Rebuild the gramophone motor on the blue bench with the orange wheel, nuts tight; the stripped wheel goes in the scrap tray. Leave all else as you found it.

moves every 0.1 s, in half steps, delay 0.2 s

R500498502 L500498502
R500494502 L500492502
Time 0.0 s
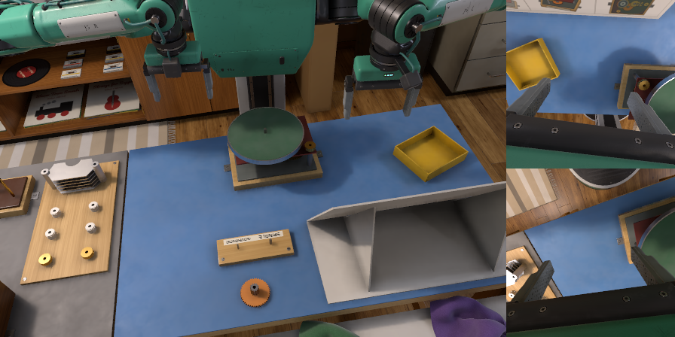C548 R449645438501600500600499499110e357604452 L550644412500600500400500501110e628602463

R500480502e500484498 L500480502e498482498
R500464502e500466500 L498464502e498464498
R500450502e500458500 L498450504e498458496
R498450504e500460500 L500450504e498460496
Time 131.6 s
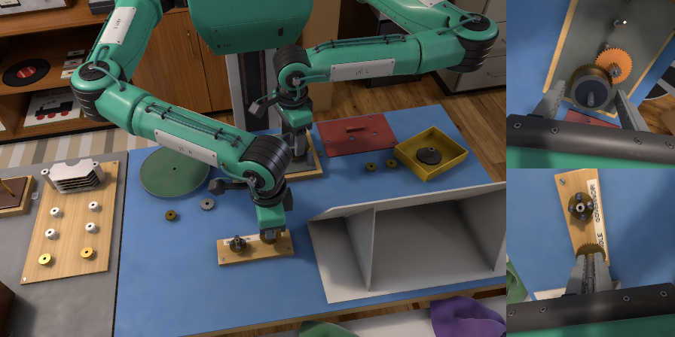C548 R494676366500600500488500599011e415618416 L508675427500600500464500593071e600623443

R496462562 L521460513500504500460
R497480588 L543478524500506500460
R499490609500500500500 L570492539500510498481
R499496619e465502506 L590498552500514500500
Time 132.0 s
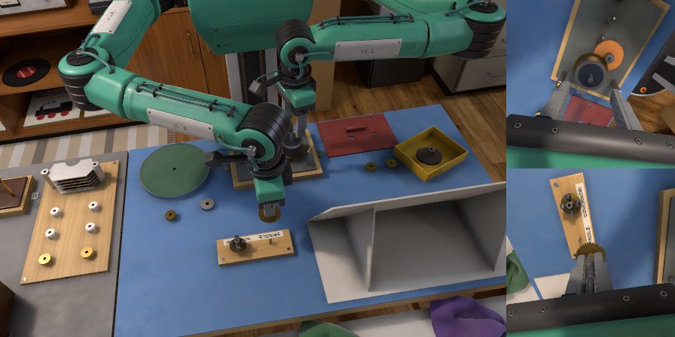C548 R494664376501600500488500599011e408612417 L511663429500600500466500594036e605616446

R497496623e469496506 L600498557500516500500
R497496623e481498504 L605508559500518500500
R497498621e488502502 L604526557500518498500
R497498606e494500501 L592546552500514498500
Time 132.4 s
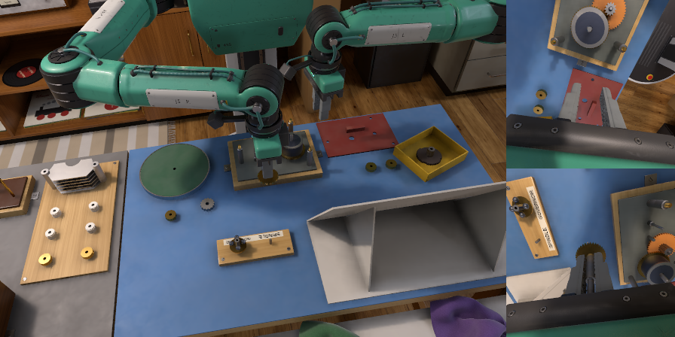C548 R494664398501600499488501599011e402611418 L528662438500600499474501597028e619616458

R496500584 L575562544502512498500
R497496556500500500500 L551562528502508498500
R498500532 L526556517500504498500
R498502514 L509538507
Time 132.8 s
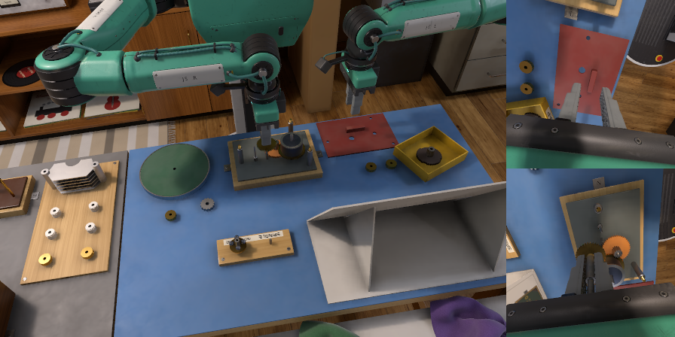C548 R494663420500600500488500599011e400611418 L549672448500600499486501599028e636621481

R497504506 L502520502500500500500
R498506502 L498508502
R498502502
hold
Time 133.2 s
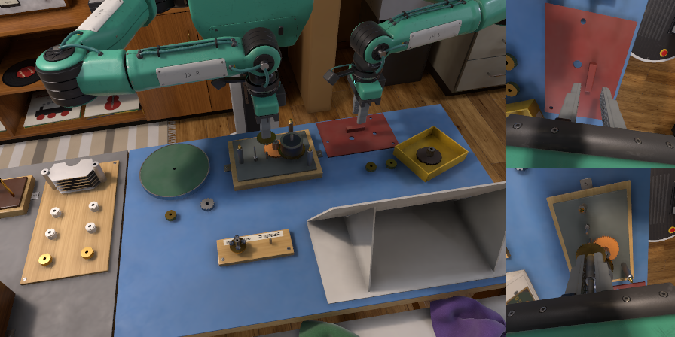C548 R494664424500600500488500599011e401611418 L553681450500600500488500599028e638624486

hold
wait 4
R496498501
hold
L496498501
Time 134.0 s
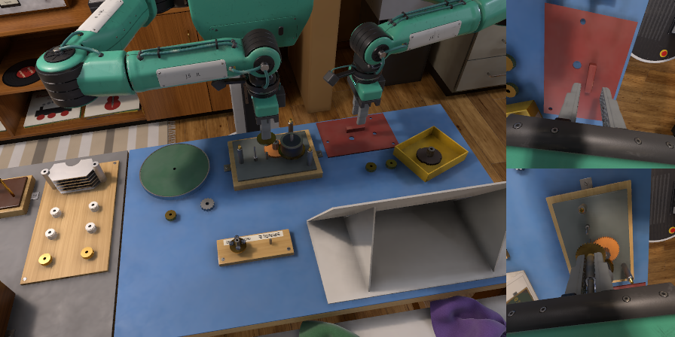C548 R494665424500600500488500599011e401612418 L552681450500600500487500599028e638625486

hold
hold
R500502502
R500508502
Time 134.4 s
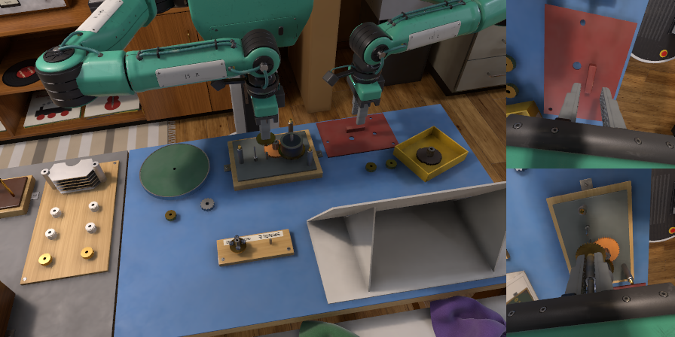C548 R493665424500600500488500599011e400612418 L552681450500600500487500599028e638625486

R498518502
R498526502
R498526502
R498520502
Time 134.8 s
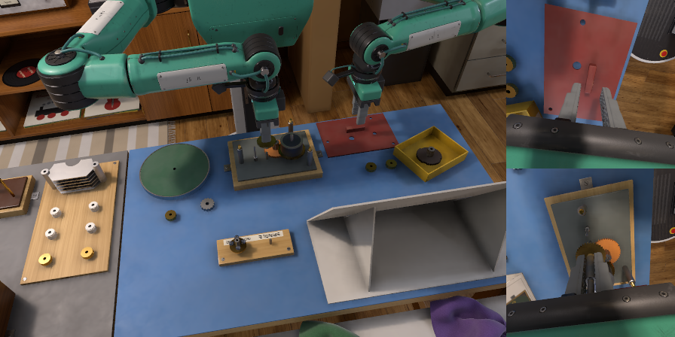C548 R494668424500600500488500599011e401613418 L552681450500600500487500599028e638625486

R498512502
R498506502
hold
hold
